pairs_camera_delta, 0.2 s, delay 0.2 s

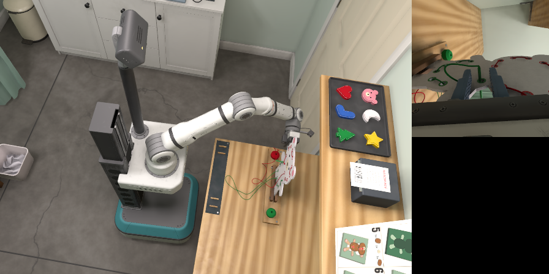R 387 105 1564, -18 93 -31, 4 -30 -95, 30. Base. Camera 1615, 7 -46 -89

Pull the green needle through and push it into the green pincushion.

position x=+15 y=-36 z=+6 rotation rx=+1.4 ry=-7.4 rz=-4.0 | base forward=+0 left=+0 turn_left=+0.0
